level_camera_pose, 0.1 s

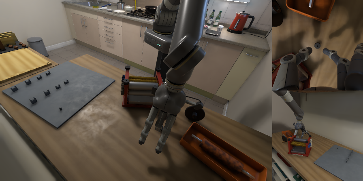R 133 420 315, 0 100 0, -48 0 -87, 35, tips 0 -30 176, 30 123 159, 0 28 178, -30 124 158. Base. Camera 480, 4 65 76, 100 -7 0
R533605329500600500452500413035t500500500i500500500m500500500r500500500 B500500500

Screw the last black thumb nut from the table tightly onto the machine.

R533606329500600500452500413035i500502498r500501500
